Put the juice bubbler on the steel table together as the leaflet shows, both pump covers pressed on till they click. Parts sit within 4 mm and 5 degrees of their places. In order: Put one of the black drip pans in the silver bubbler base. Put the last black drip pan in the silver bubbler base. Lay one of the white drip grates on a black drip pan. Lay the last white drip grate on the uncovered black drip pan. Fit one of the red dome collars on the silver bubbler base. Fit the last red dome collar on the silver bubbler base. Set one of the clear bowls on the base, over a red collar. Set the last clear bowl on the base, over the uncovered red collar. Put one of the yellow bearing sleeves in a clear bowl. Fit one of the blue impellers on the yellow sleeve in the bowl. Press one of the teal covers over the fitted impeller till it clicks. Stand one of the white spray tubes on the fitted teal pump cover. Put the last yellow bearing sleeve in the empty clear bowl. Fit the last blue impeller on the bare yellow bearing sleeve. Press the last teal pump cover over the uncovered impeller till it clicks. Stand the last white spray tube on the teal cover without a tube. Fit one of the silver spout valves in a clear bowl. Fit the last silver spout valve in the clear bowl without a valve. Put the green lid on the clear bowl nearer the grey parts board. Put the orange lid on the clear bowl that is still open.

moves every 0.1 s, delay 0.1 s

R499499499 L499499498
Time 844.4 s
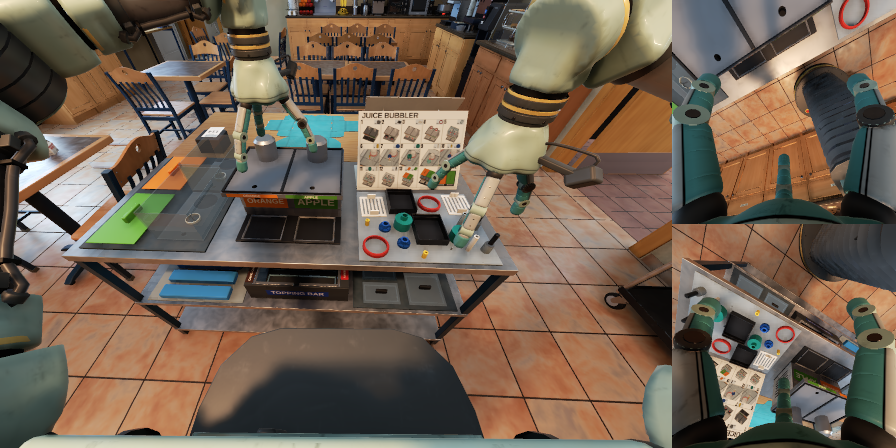C547 R556569317500600500400500501142t500418647i571541647m429541647e617531289 L467560354500600500600500499142t500582647i571459647m429459647e416515307

E499499
E499498
E498497
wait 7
R499500498 L500501499
R499506498e499508501 L500507499e503509502
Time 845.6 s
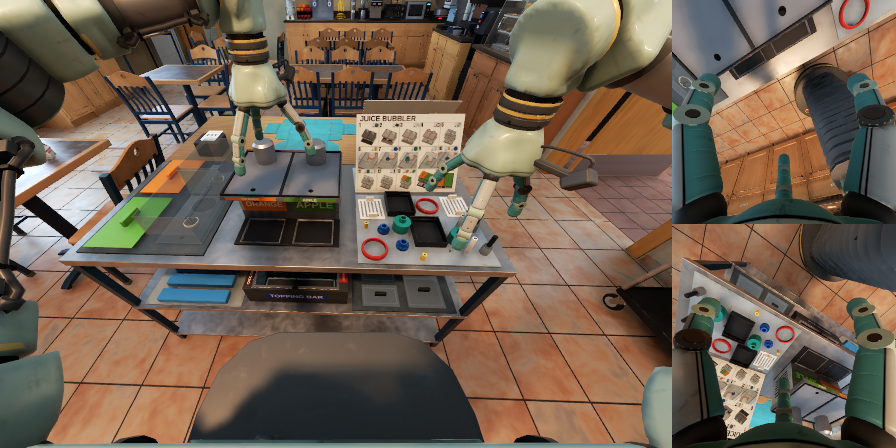C546 R555569317500600500400500501142t500418647i571541647m429541647e616532290 L466560353500600500600500500142t500582647i571459647m429459647e415515306

R500515499e499517501 L499515499e503518502
R500525499e499526501 L499525499e502527502
R500530499e500530502 L499530499e501531502
R499529499e500529502 L500529499e501530502
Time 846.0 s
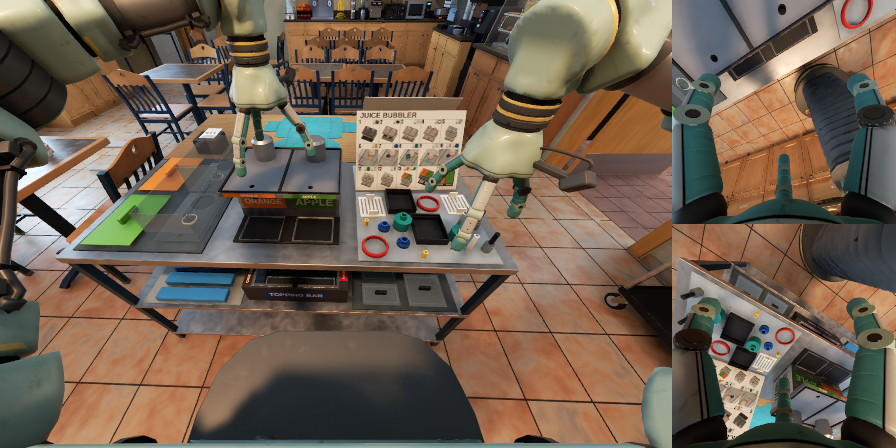C546 R556570317500600500400500501142t500418647i571541647m429541647e617532290 L466561354500600500600500500142t500582647i571459647m429459647e415516307

R499526499e499527502 L499526498e501527502
R499521498e499523501 L499521498e502524501
R499521498e499523501 L499521498e502524501
R499520498e499523501 L499520498e503524501
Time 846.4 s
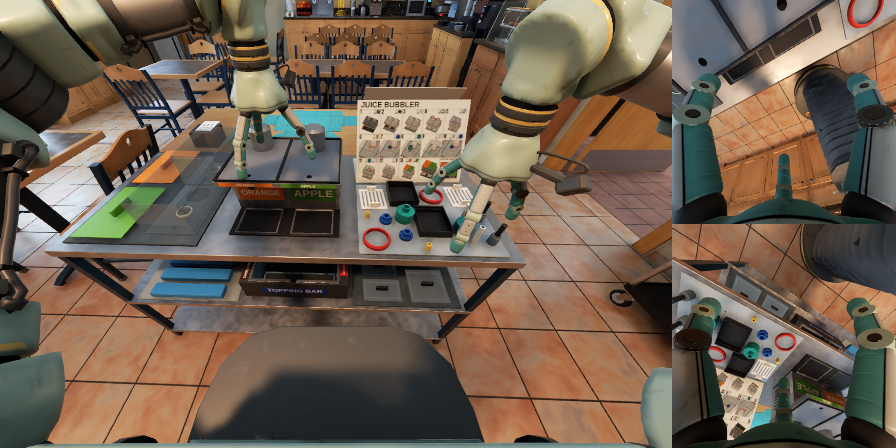C546 R555571317500600500400500500142t500418647i571541647m429541647e617533290 L466562354500600500600500500142t500582647i571459647m429459647e415517307

R499517499e498521501 L500517499e504522500
Re498513501 L500509499e505514500
R499502499
hold
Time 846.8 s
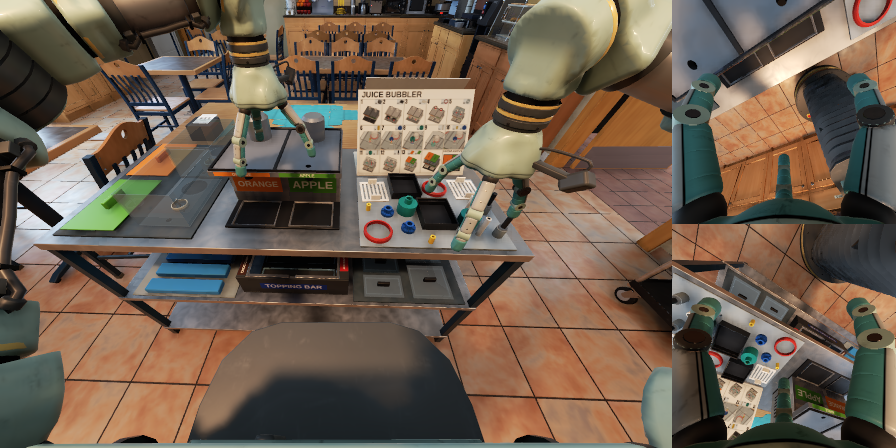C546 R555570317500600500400500501142t500418647i571541647m429541647e616532290 L466561354500600500600500500142t500582647i571459647m429459647e415516306

hold
hold
hold
R505504506502493501500t500504500i497498500m503498500 L491498493
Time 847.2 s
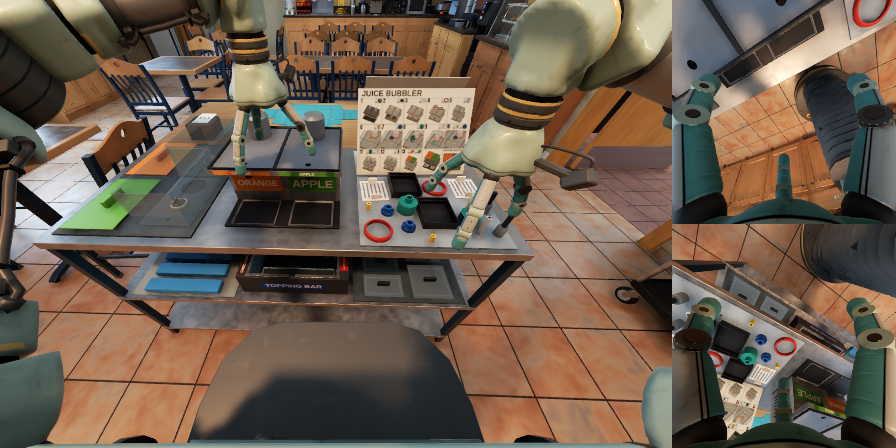C546 R555569317500600500400500501142t500418647i571541647m429541647e616532290 L466560354500600500600500500142t500582647i571459647m429459647e415515306

R510508513503485503500t500512500i490494500m510494500 L481496486
R513511519505480504500i490494500m510494500 L470493479
R513511520505478505500t500509499i491495499m509495499 L464491474
R513512520505478505500t500506500i491495500m509495500 L457490469
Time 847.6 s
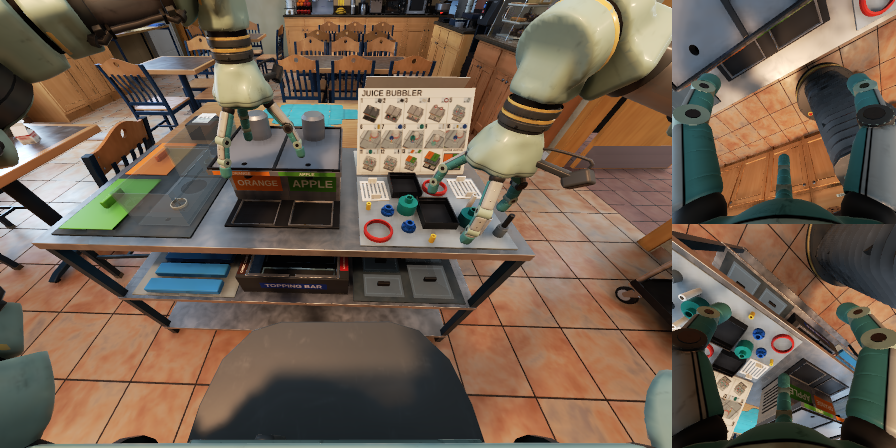C546 R559572322496600503401496483124t500430647i561535647m439535647e619534288 L459559349500600500600500500142t500582647i571459647m429459647e409515304

R514512520505478505500t500505500i490495500m510495500 L452490466
R514512520506478504500t500506500i490494500m510494500 L448489464
R514512520506478504500t500507500i490494500m510494500 L448489463
R515512520505478504500t500508500i490494500m510494500 L449488464
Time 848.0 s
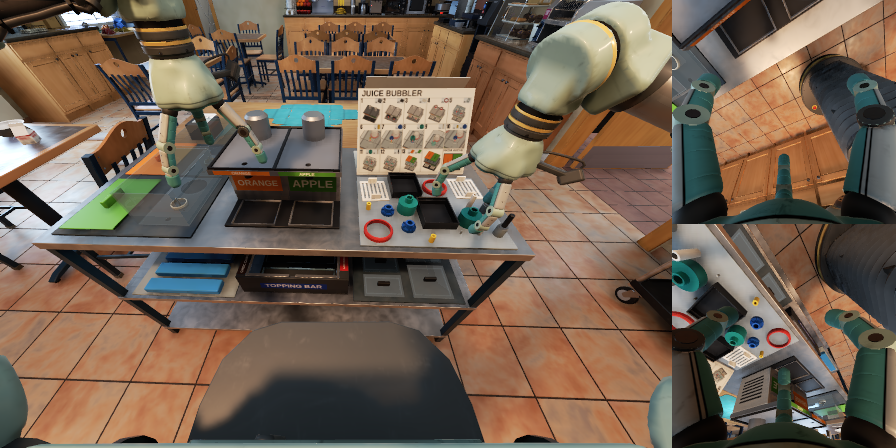C546 R564577330489599507410493456101t500437647i549528647m451528647e623538285 L442556338500600500600500500142t500582647i571459647m429459647e394514293

R515512521505478505500t500508500i490494500m510494500 L452489466
R515512521505478505500t500508500i490494500m510494500 L458490470
R515513521506478505500t500508500i490494500m510494500 L465492474
R515513521506478504500t500509500i489494500m511494500 L473493479
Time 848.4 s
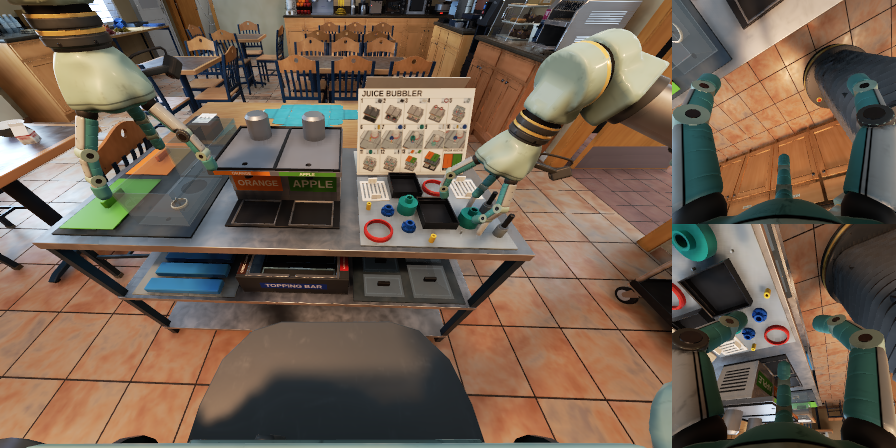C546 R569582338480598508426491433076t500447647i537521647m463521647e626543283 L426552326500600500600500500142t500582647i571459647m429459647e380514279

R515512521506478505500t500511500i489494500m511494500 L479495485
R514512521505478505500t500512500i489494500m511494500 L488497491
R515512521505478505500t500512500i489494500m511494500
R515513521505478504500t500512500i495497500m505497500 L499499498
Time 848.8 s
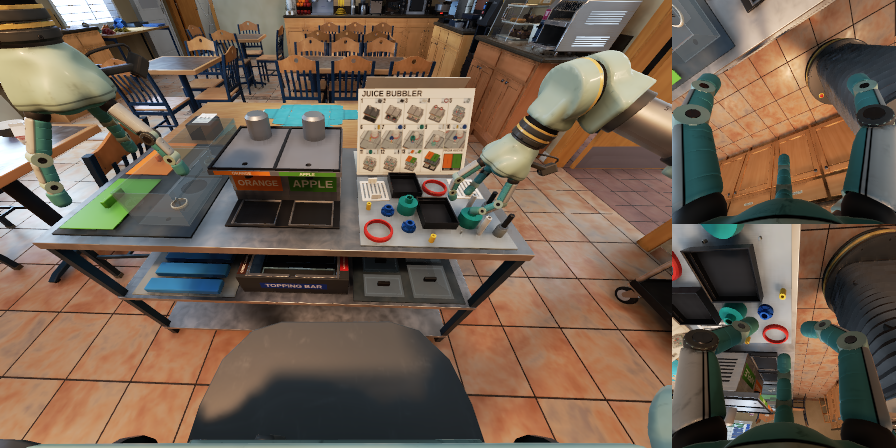C546 R574586346472596508448492415048t500461647i525514647m475514647e627546283 L419551322500600500600500500142t500582647i571459647m429459647e375515272

R515514521506478504500t500512500i495497500m505497500
R513515520505478504500t500513500i496498500m503498500
R512516518505478505500t500503499i494496498m506496498
R511516516505478505500t500510495i484490492m516490492
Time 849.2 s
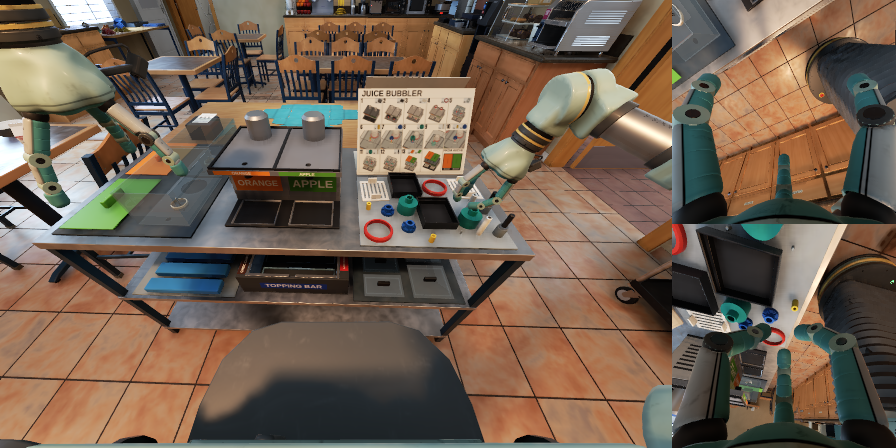C546 R579592354465594505473495404028t500476647i518511647m482511647e625549285 L419551321500600500600500500142t500582647i571459647m429459647e374515272

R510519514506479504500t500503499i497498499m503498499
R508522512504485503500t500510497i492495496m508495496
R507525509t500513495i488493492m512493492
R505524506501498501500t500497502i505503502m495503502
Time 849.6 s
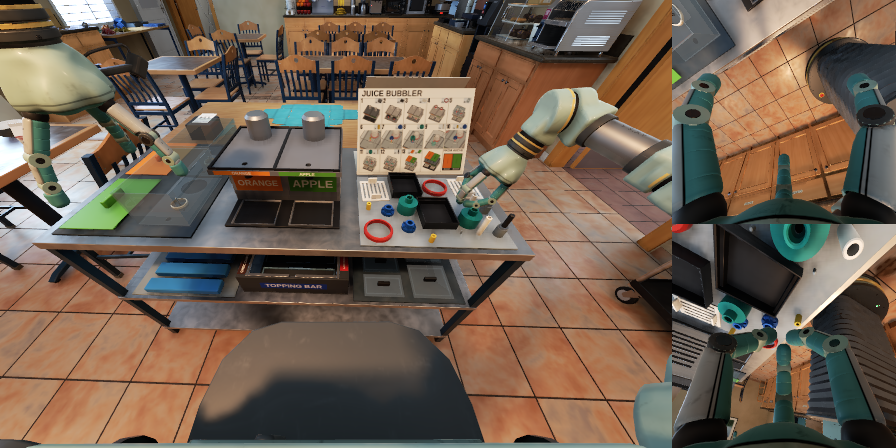C546 R582599359459591501496499400007t500484644i508504643m491505643e622552289 L419551321500600500600500500142t500582647i571459647m429459647e374515272

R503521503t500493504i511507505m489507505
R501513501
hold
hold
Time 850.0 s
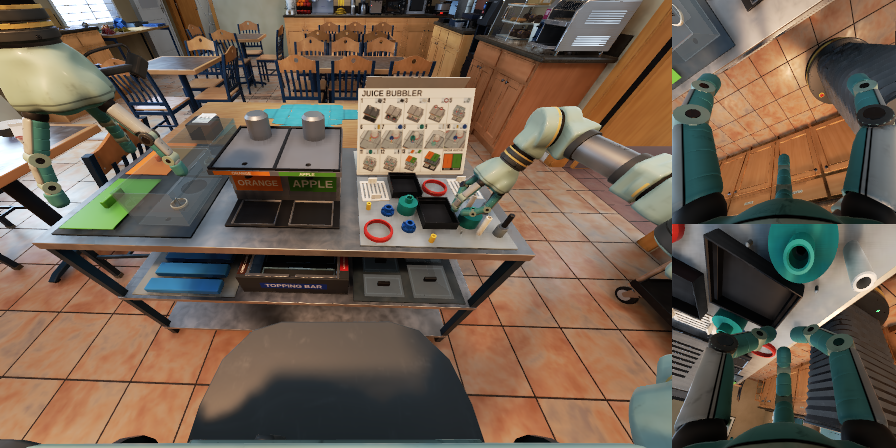C546 R583607360459591501496500400021t500481646i516509646m484509646e621556290 L419551321500600500600500500142t500582647i571459647m429459647e374515272

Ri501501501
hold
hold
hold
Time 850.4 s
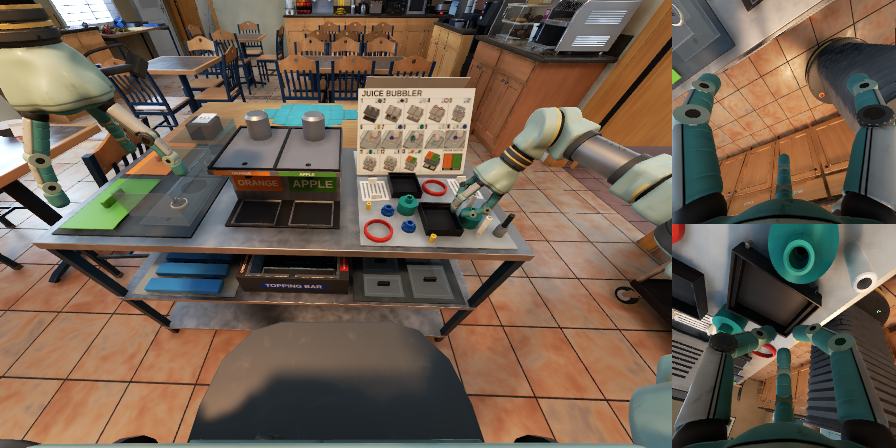C546 R583607360459591502496500400024t500480646i518510647m483510646e622556290 L419551321500600500600500500142t500582647i571459647m429459647e374515272

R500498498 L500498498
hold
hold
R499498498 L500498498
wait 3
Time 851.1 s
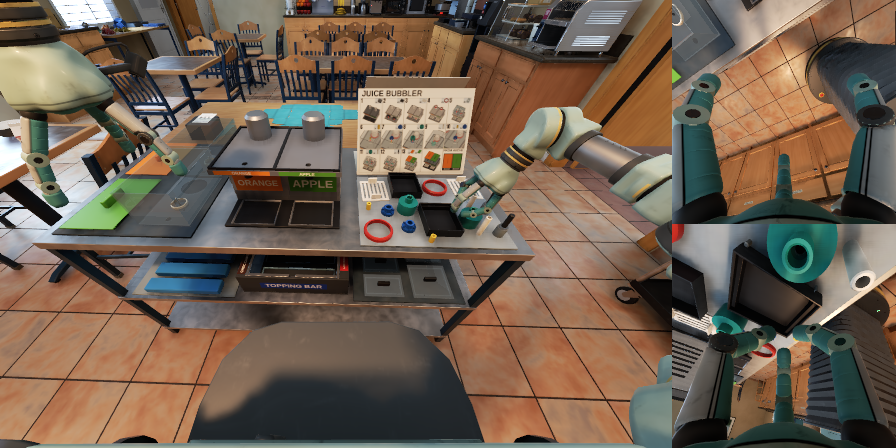C546 R583606360459591502496500400024t500480646i518510647m483510646e622556290 L419550321500600500600500500142t500582647i571459647m429459647e374515271

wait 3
R502500490500499499500
R504503482
R506513479
R504523484
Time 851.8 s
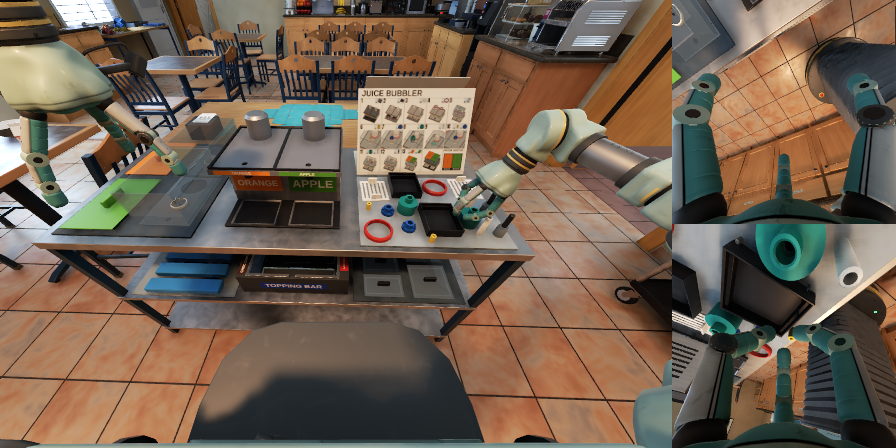C546 R584607356460592501497500400024t500480646i518510647m483510646e624556288 L419550321500600500600500500142t500582647i571459647m429459647e374515271

R502529491 L500499499
R500529496
R500524499
R500520499
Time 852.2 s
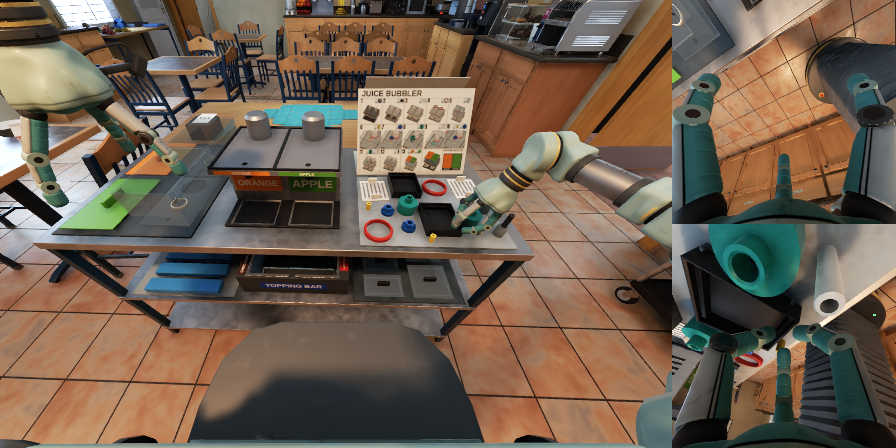C546 R585617354460592501497500400024t500480646i517510647m483510646e626561284 L419550321500600500600500500142t500582647i571459647m429459647e374515271

R500511499500499500500
Ri500499500
hold
Rt500504501i496497500m499501501
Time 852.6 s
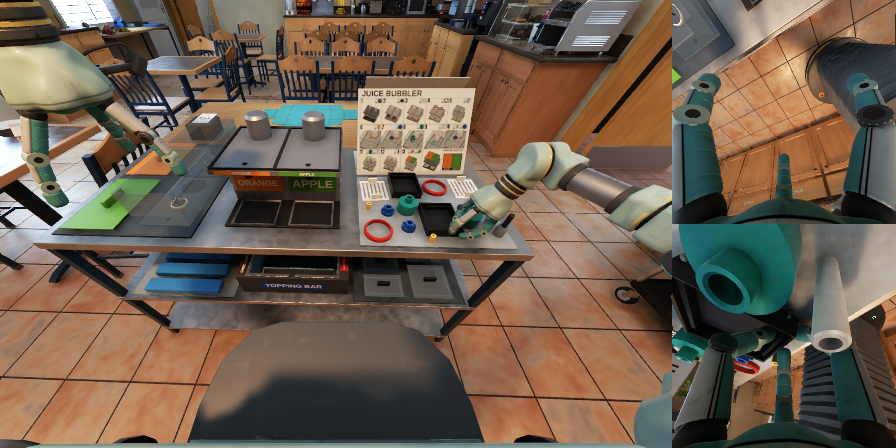C546 R585622354460592501498500400024t500480646i517511647m483510646e626563285 L419550321500600500600500500142t500582647i571459647m429459647e374515272

R499499499
Rt500505500i495497500
Rt500506500i495496500
Rt500506500i495496500
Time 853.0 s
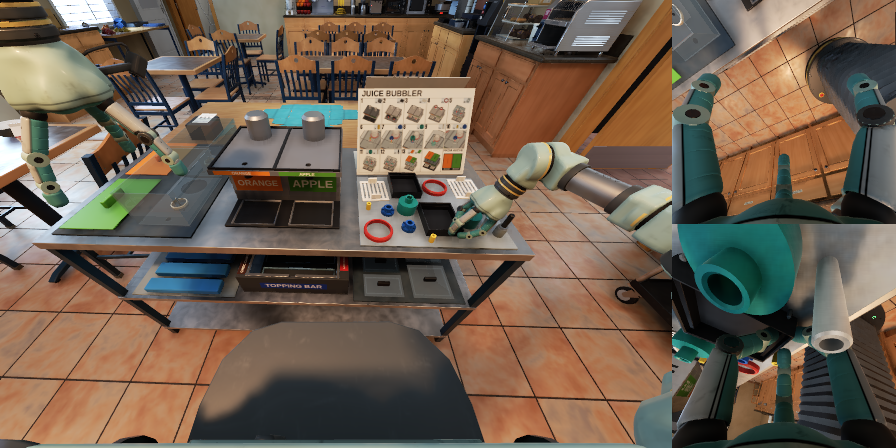C546 R585622353460592500498500400019t500485647i514509647m482511647e626563285 L419550321500600500600500500142t500582647i571459647m429459647e374515271

Rt500501499i494496499
R500499499t500500499i493495499
Ri493494498
Rt500502499i495495498m501499499
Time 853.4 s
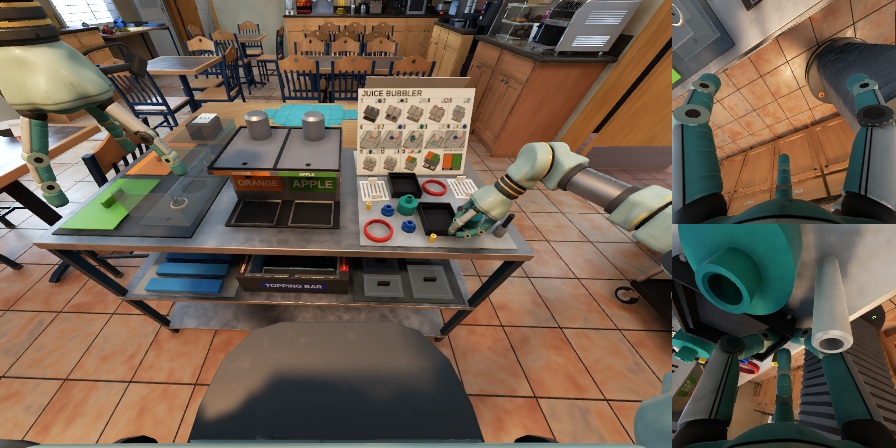C546 R585622353460592501498500400016t500485647i510507649m482511647e626563285 L419550321500600500600500500142t500582647i571459647m429459647e374515271

Rt500512494i485490490m514492493
Rt500522488i474484479m525485484
Rt500528482i468479469m530482477
Ri474479473m522485482
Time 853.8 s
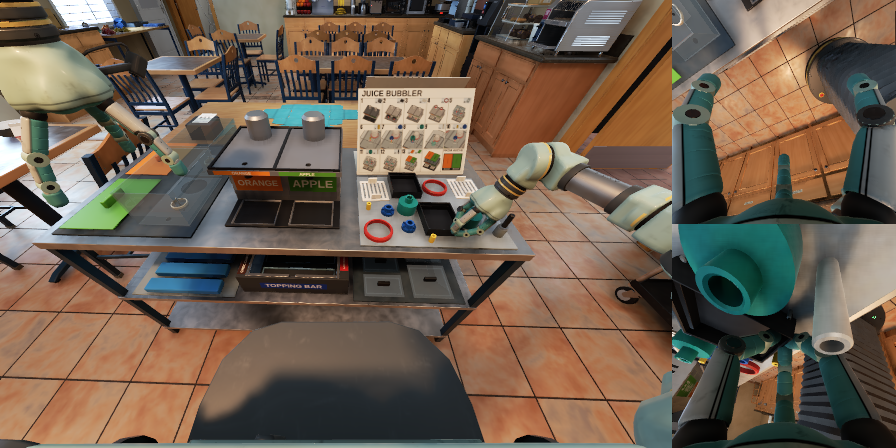C546 R585622354460592501498500400004t500488646i503507646m491507643e626563285 L419550321500600500600500500142t500582647i571459647m429459647e374515271

Rt500526483m521485483
Ri474478473
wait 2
R500489499m522485482
R500479499500501500500
R499472499500504500500
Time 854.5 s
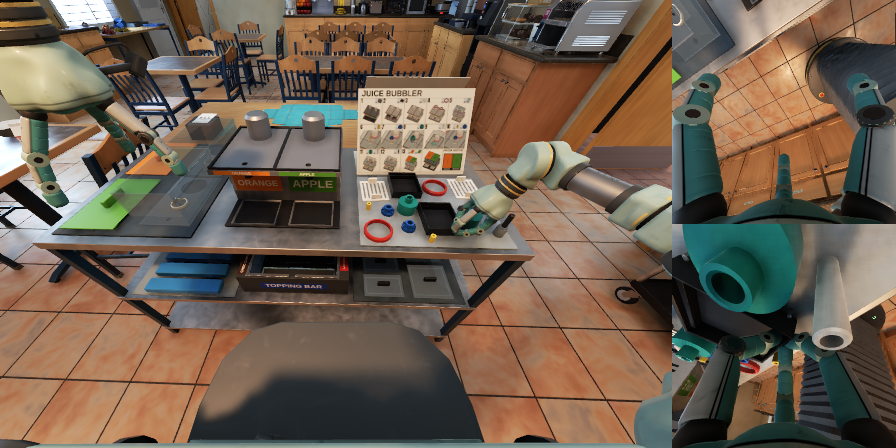C546 R585620354460592501498500400000t500492644i503504645m493505642e626563284 L419550321500600500600500500142t500582647i571459647m429459647e374515271

R499473498500508500500t500520488i476483477m519489486
R499475498500514500500t500519488i477484479m518490487
R500475498500518500500t500520487i475483477m519489485
R500476498500521500500t500522485i474481473m521487482
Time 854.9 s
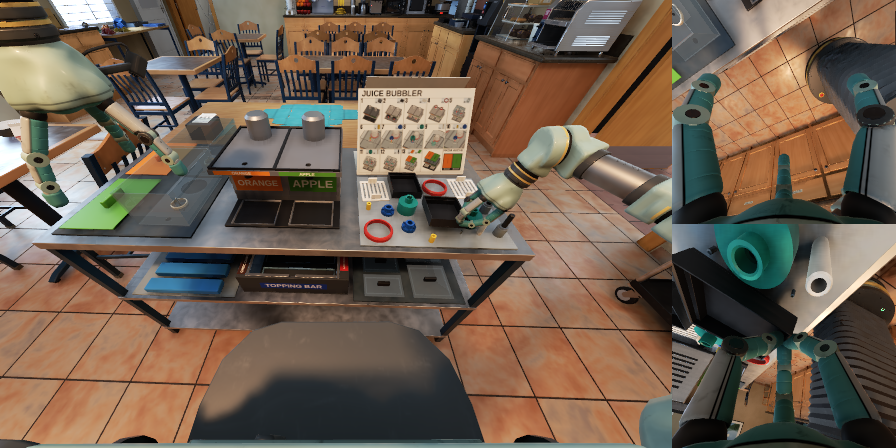C546 R585611353460592505486500401000t500492644i502505645m493505642e627559283 L419550321500600500600500500142t500582647i571459647m429459647e374515271

R499477498500522500500
R498479498500522500500
R497480496500522501500
R496482495501522501500
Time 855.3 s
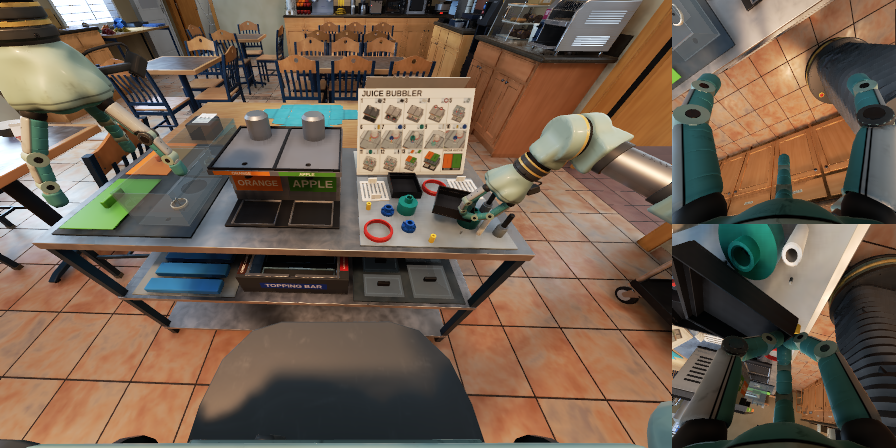C546 R585604353463592515461499408000t500492644i502505645m493505642e630557279 L419550321500600500600500500142t500582647i571459647m429459647e374515271

R495483494501522500500
R493486493500522500500
R492487492500522500500
R490490491500522500500
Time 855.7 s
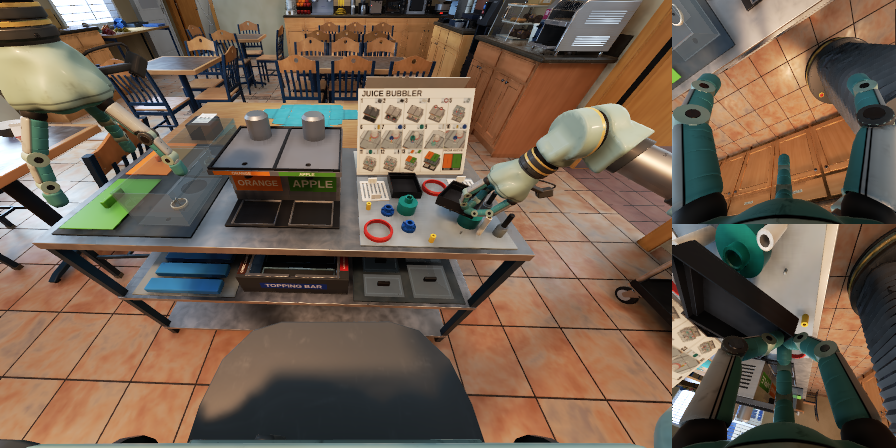C546 R583599352469592525437500422000t500492644i502505645m493505642e632556275 L419550321500600500600500500142t500582647i571459647m429459647e374515272

R489492489500522500500
R488494488500522500500e500495499
R487495487500522500500
R485497486500521500500
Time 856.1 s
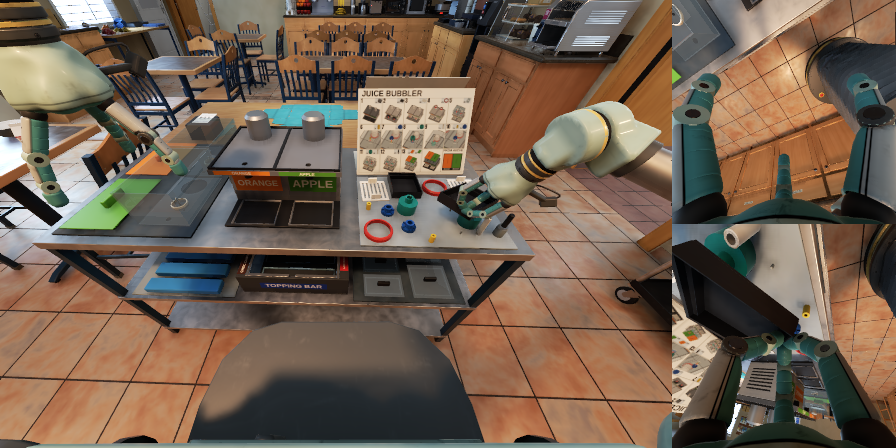C546 R580596349477592533418500442000t500492644i502505645m492505642e633556273 L419550321500600500600500500142t500582647i571459647m429459647e374515272

R484499485500522500500
R483500485500522500500
R483500484500522500500
R483500484500522500500
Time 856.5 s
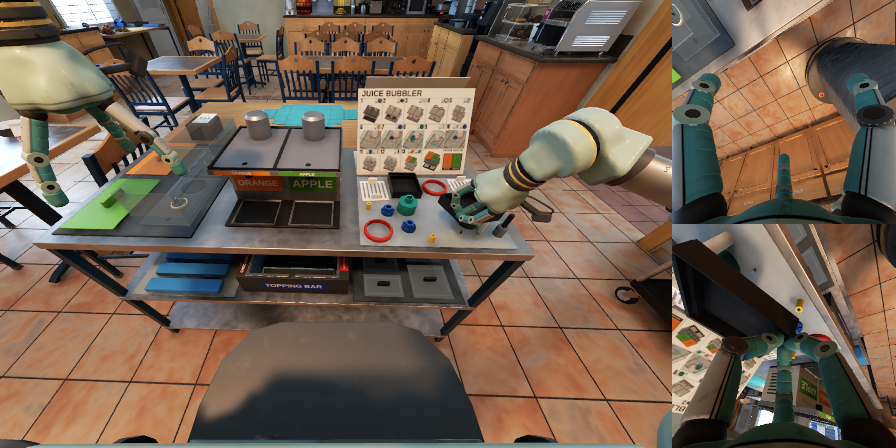C546 R574597344486592538406500466000t500492644i502505645m492505642e633555274 L419550321500600500600500500142t500582647i571459647m429459647e374515272

R483500484500522500500
R483500485500522500500
R483500485500522500500
R484500486500521500500
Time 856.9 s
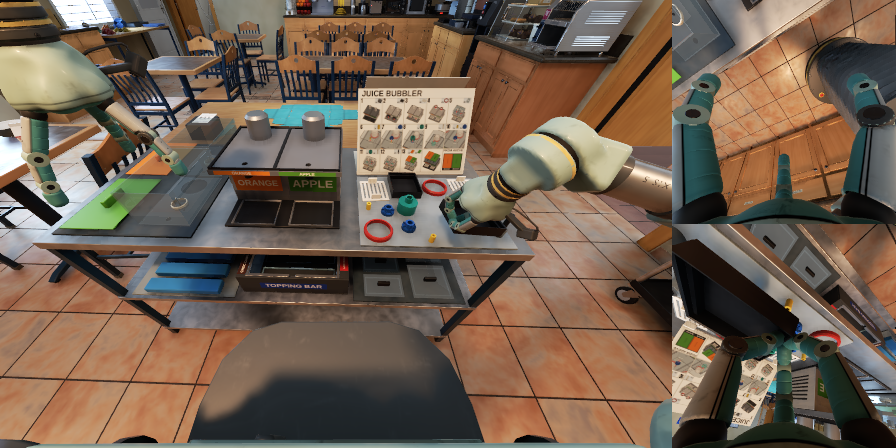C546 R569597339497592540400500493000t500492644i502505645m492505642e630554278 L419550321500600500600500500142t500582647i571459647m429459647e374515272

R485500486500519499500
R491499491500513499500
R495499495
hold
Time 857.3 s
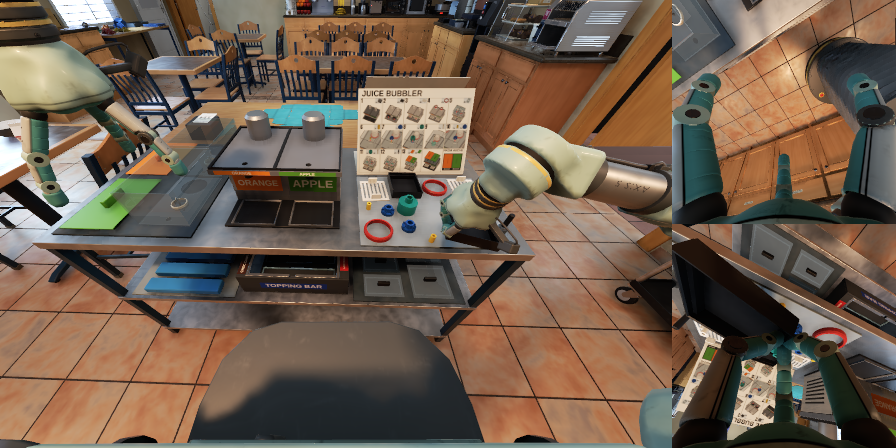C546 R565597335506592540401500514000t500492644i502505645m492505642e626553285 L419550321500600500600500500142t500582647i571459647m429459647e375515272

hold
hold
B500501500
B504508503
B510520508
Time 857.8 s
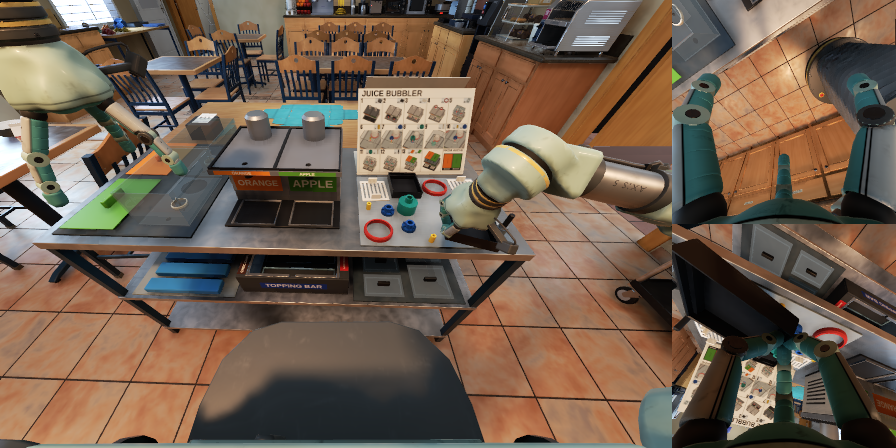C546 R564598335506592540401500514000t500492644i502505645m492505642e625552286 L419550321500600500600500500142t500582647i571459647m429459647e374515272

B516535514
B521547519
B524555522
B525556522
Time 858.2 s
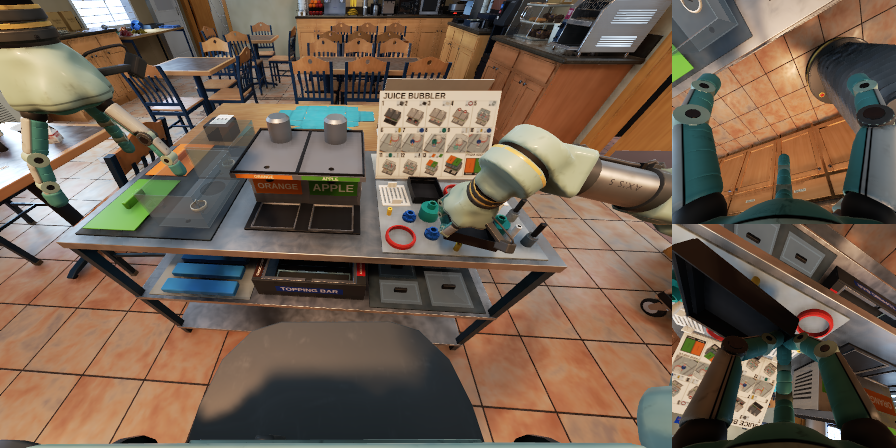C546 R563598336506592540401500514000t500492644i502505645m492505642e627552284 L418550322500600500600500500142t500582647i571459647m429459647e376515271

B523552521
B519543517
B513530512
B507514506
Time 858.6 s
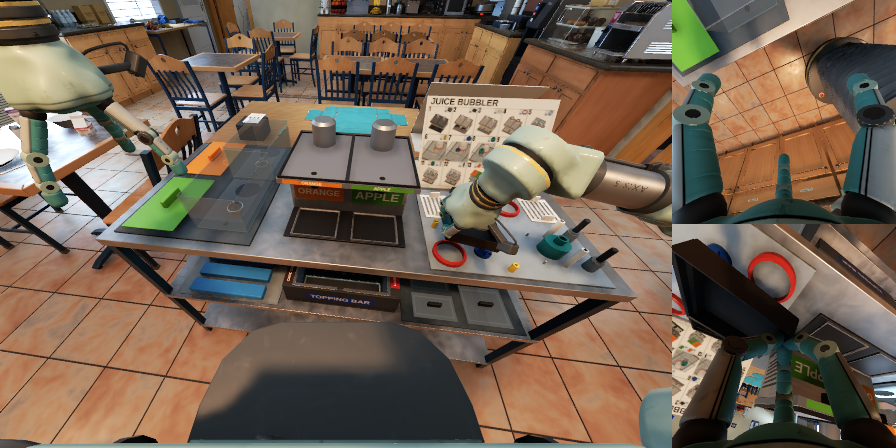C546 R565597334507592539401501514000t500492644i502505645m492505642e629552283 L419551321501600500600499500142t500582647i571459647m429459647e378514270

hold
hold
hold
R497498500500500500500
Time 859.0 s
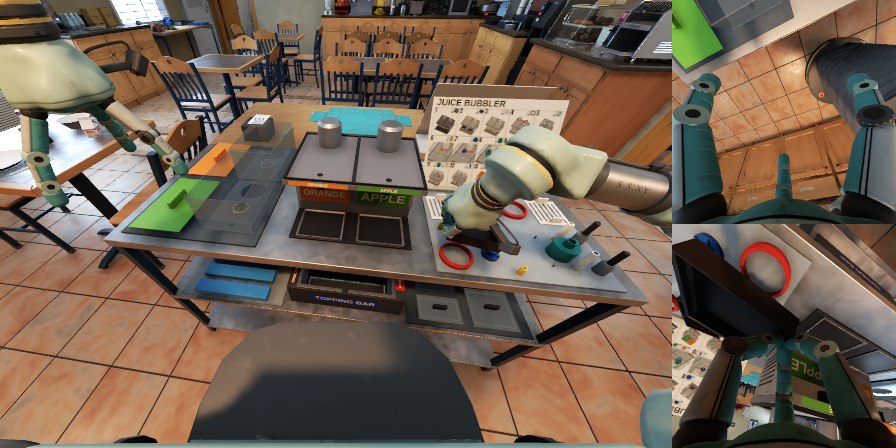C546 R565598335506592540401500514000t500492644i502505645m492505642e625553285 L419550321500600500600500499142t500582647i571459647m429459647e374514272

hold
hold
hold
R502499498
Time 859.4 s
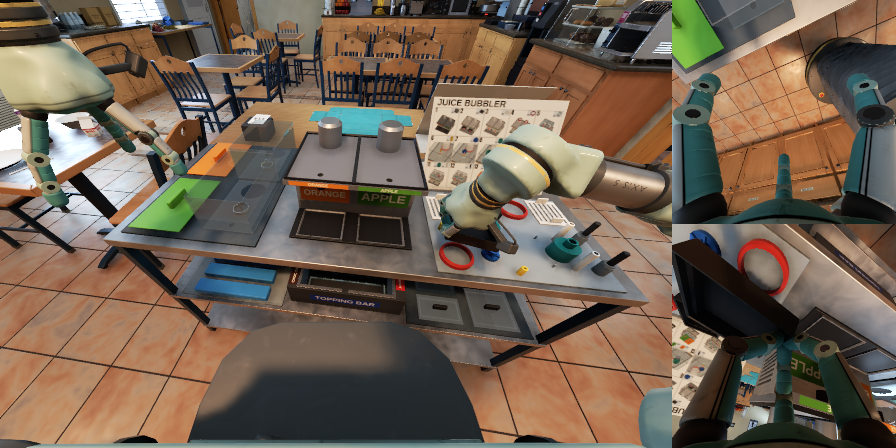C546 R564597335506592539401500514000t500492644i502505645m492505642e626553285 L419551321500600500600500500142t500582647i571459647m429459647e375515271

hold
hold
hold
hold
hold
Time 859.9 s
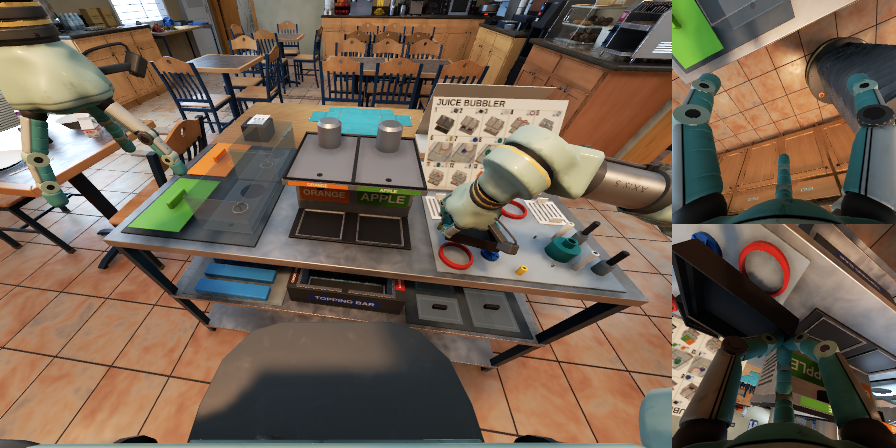C546 R564598335506592540401500514000t500492644i502505645m492505642e625553285 L419550321500600500600500500142t500582647i571459647m429459647e374515272

hold
R491500500
R480502502500499499500
R467504505500499498500
R459505507500499497500
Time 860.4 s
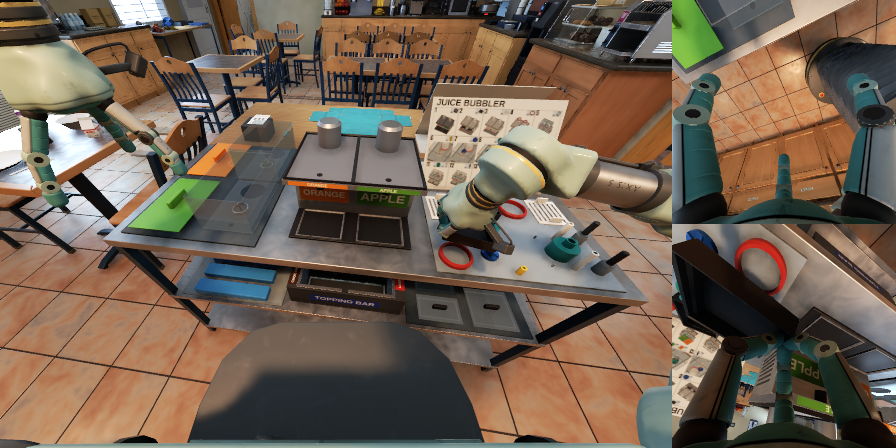C546 R562598335506592539401500514000t500492644i502505645m492505642e623553288 L419550321500600500600500500142t500582647i571459647m429459647e374515272

R451506508501499497500
R446506508501498497500
R442507508501498497500
R441507509501498497500
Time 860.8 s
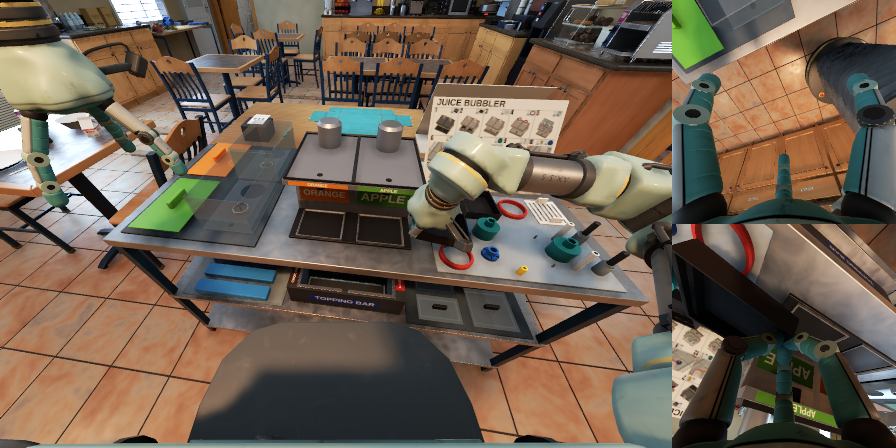C546 R546601338508591540401504513000t500492644i502505645m492505642e609552302 L419550321500600500600500500142t500582647i571459647m429459647e375515271

R440508509501498497500
R440508509501498497500
R440508509500498497500
R440508509500498497500
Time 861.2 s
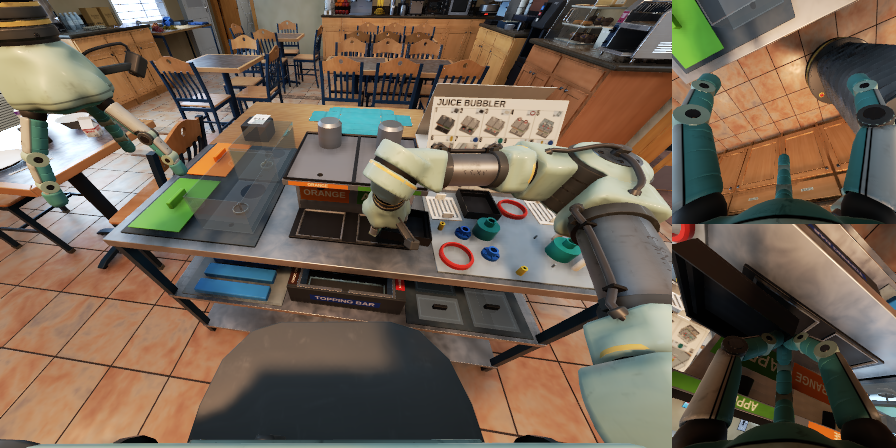C546 R525604342511591541401508510000t500492644i502505645m492505642e588552314 L419550321500600500600500500142t500582647i571459647m429459647e375515271

R441508509500498497500
R441508509501498497500
R441508510501498498500e438497506
R442509511501498498500e439495502
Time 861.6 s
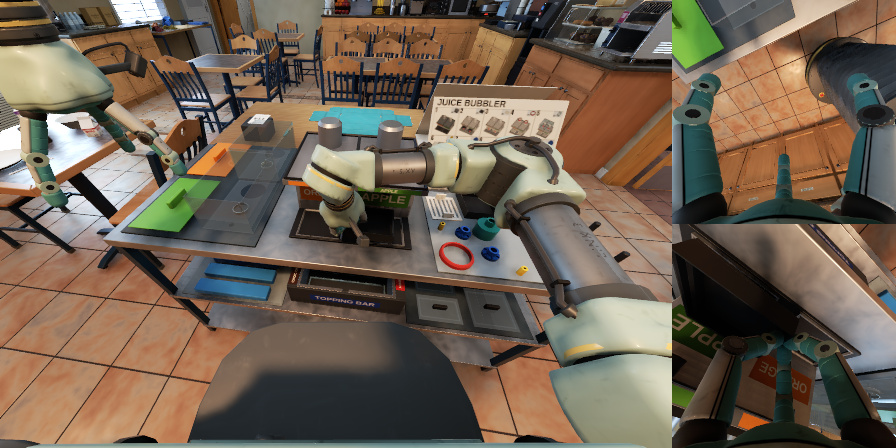C546 R503607346514590540401512508000t500492644i502505645m492505642e565553320 L419550321500600500600500500142t500582647i571459647m429459647e375514271

R446510515501498498500
R452511518
R462512520501499499500e456508496
R470513520e465507494
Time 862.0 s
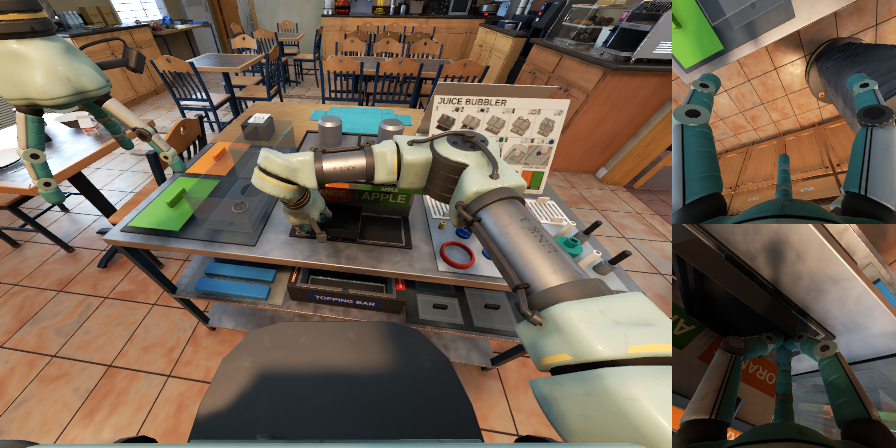C546 R483611351516590541401515506000t500492644i502505645m492505642e544551321 L419549321500600500600500500142t500582647i571459647m429459647e376514271

R479510517
R485510513
R492502508
hold
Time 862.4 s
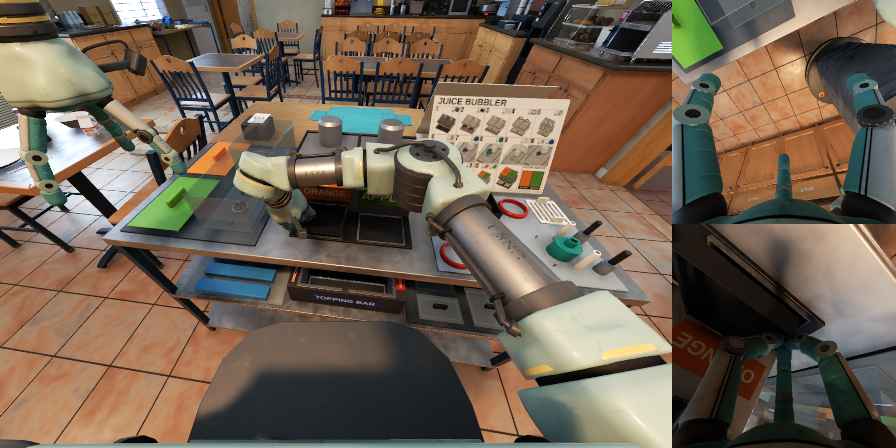C546 R474615358516590541401515506000t500492644i502505645m492505642e533554319 L419550321500600500600500500142t500582647i571459647m429459647e376514271

hold
hold
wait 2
R502499499
hold
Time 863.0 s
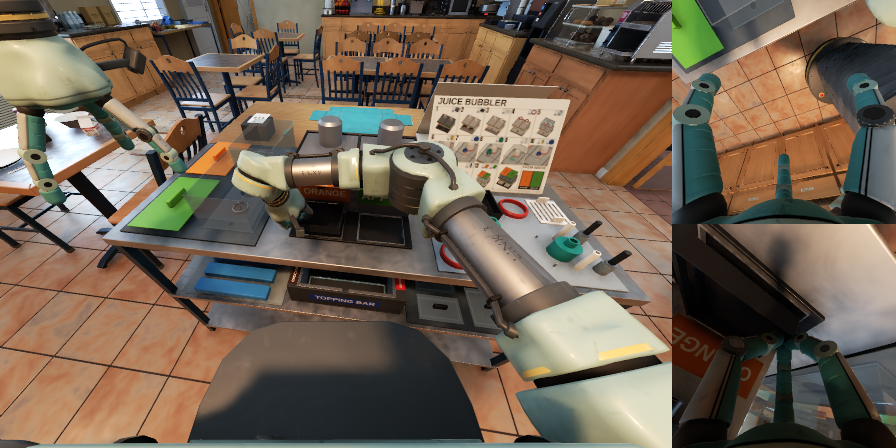C546 R473616359516589542401515506000t500492644i502505645m492505642e532554319 L419549321500600500600500500142t500582647i571459647m429459647e376514271

hold
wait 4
R501499499
R502501500
R502504500501499500500
